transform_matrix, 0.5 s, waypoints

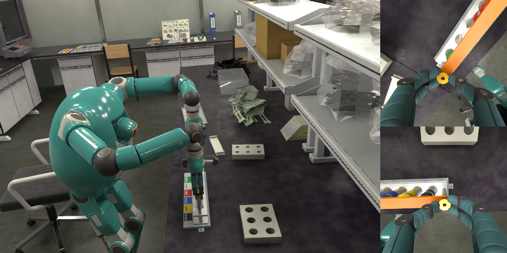R 542 -322 972, 0 1 -100, 21 -98 -1, 14, tips 0 -16 145, 12 15 146, -12 16 146. L 473 21 971, 0 0 -100, -73 -68 0, 16, tips 0 18 145, 12 -15 147, -12 -16 147. Base. Camera 764 -1328 1702, -20 89 -42, 98 19 -8
right matrix: 0.978 0.208 0.001 0.542 0.208 -0.978 0.007 -0.322 0.002 -0.007 -1.000 0.972; gripper: 0.014; thumb: 0.000 -0.016 0.145; index: 0.012 0.015 0.146; middle: -0.012 0.016 0.146
left matrix: 0.683 -0.730 -0.001 0.473 -0.730 -0.683 0.001 0.021 -0.001 0.000 -1.000 0.971; gripper: 0.016; thumb: 0.000 0.018 0.145; index: 0.012 -0.015 0.147; middle: -0.012 -0.016 0.147
base: 0.000 0.000 0.000

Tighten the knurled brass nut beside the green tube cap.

right matrix: 0.719 -0.695 0.000 0.543 -0.695 -0.719 0.002 -0.324 -0.001 -0.002 -1.000 0.974; gripper: 0.000; thumb: 0.000 -0.007 0.142; index: 0.012 0.009 0.144; middle: -0.012 0.009 0.144
left matrix: -0.327 -0.945 0.001 0.472 -0.945 0.327 0.001 0.023 -0.001 -0.001 -1.000 0.972; gripper: 0.001; thumb: 0.000 0.007 0.141; index: 0.012 -0.008 0.144; middle: -0.012 -0.008 0.144
